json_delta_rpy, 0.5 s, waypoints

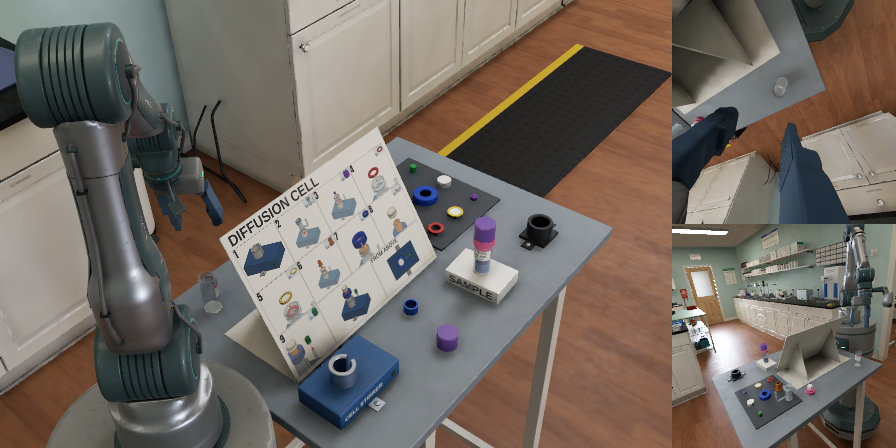R 328 246 234, 21 17 -96, -63 78 0, 56. Base. Camera -396 -669 1146, 60 47 -64, 58 -81 -5

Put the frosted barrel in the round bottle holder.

{"arm": {"position": {"x": 2.7, "y": 0.3, "z": -132.6}}}
